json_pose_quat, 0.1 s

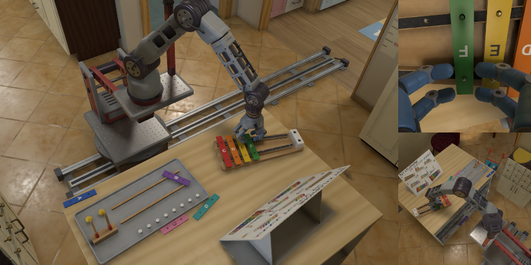R 821 219 48, 1 0 -100, -35 -94 0, 26, tips 18 -21 130, 18 21 130, -18 21 130, -18 -21 131. Base. Camera 1509 -539 1204, -54 39 -75, 56 83 2
{"arm": {"position": [0.821, 0.219, 0.048], "rotation": [0.001, -0.984, 0.180, -0.003], "gripper": 0.026, "thumb": [0.018, -0.021, 0.130], "index": [0.018, 0.021, 0.130], "middle": [-0.018, 0.021, 0.130], "ring": [-0.018, -0.021, 0.131]}, "base": [0.000, 0.000, 0.000]}

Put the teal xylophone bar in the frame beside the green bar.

{"arm": {"position": [0.821, 0.219, 0.069], "gripper": 0.025, "middle": [-0.018, 0.021, 0.131], "ring": [-0.018, -0.021, 0.130]}}
